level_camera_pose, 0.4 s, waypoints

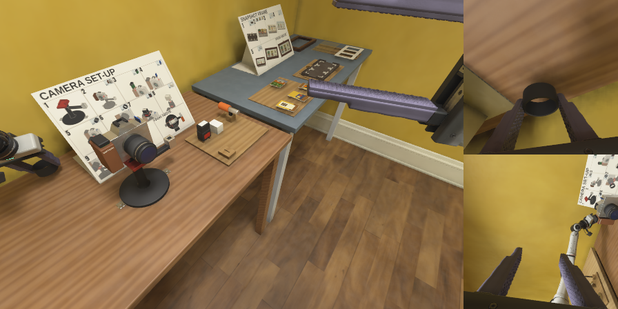R 96 74 221, -97 -6 24, -8 99 -7, 66. L -597 511 486, -19 86 47, -89 5 -45, 58. Base. Head 3 44. Camera 556, 0 69 72, 100 0 0
R524518305403494524492599493066 L351628371481586547411505455058 B500500500 E500500

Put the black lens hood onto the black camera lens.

L366613357492596526431514429048
